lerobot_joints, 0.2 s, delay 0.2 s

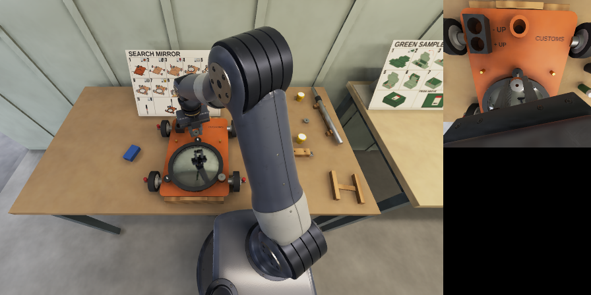R joints -32 41 82 0 57 -166, 468 256 121, -1 0 -100, 31 -95 0, 25. Torso joints 463. Base. Head 0 57. Camera 10 154 716, 54 0 -84, 0 -100 0
{"j1.pos": -32.0, "j2.pos": 41.1, "j3.pos": 82.0, "j4.pos": 0.2, "j5.pos": 57.2, "j6.pos": -166.4, "grip.pos": 23, "t1.pos": 462.9, "forward.pos": 0.0, "left.pos": 0.0, "turn_left.pos": 0.0, "pan.pos": 0.0, "tilt.pos": 57.0}

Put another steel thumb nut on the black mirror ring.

{"j1.pos": -31.9, "j2.pos": 42.5, "j3.pos": 82.5, "j4.pos": 0.2, "j5.pos": 55.3, "j6.pos": -166.5, "grip.pos": 9, "t1.pos": 462.9, "forward.pos": 0.0, "left.pos": -0.2, "turn_left.pos": 0.0, "pan.pos": -0.1, "tilt.pos": 57.0}
